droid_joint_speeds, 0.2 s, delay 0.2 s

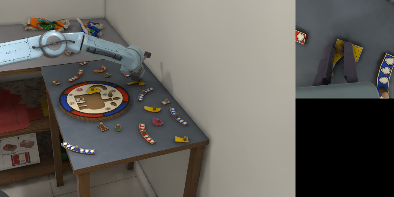R joints -7 78 -31 36 51 66 89, 856 71 27, 40 42 -81, 71 -70 -1, 18. Torso joints 496. Base. Camera 292 -1278 831, 35 77 -53, 92 -38 6

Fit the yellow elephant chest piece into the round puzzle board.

[0.00, 0.00, 0.00, 0.00, 0.00, 0.00, 0.00, 0.99, 0.000, 0.000, 0.000, 0.00]
